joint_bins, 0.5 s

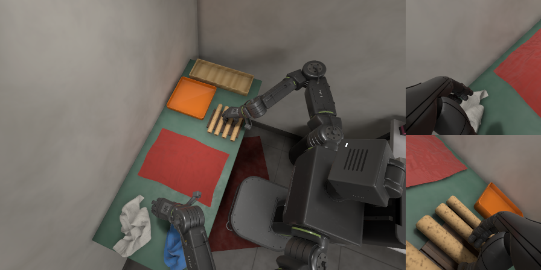R joints 91 77 -102 134 49 -65 67, 430 -277 845, -1 0 -100, 100 0 -1, 31, tips 12 18 105, 18 61 105, 3 61 105, -10 61 102, -23 64 92. L joints 123 57 -116 114 75 -64 61, 523 215 982, 1 1 -100, -100 0 -1, 81, tips 13 10 103, 18 -89 104, 3 -90 105, -11 -90 102, -24 -88 86. Torso joints 607. Base. Camera 383 213 1783, 15 -36 -92, -93 -36 -1

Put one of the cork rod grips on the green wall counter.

122 127 126 127 119 131 134 98 128 128 128 128 128 128 128 128 128 128 128 128 128 128 128 128 128 128 128 128 128 128 255 128 128 128 128 128 128 128 128 128 128 128 128 128 128 128 128 128 128 128
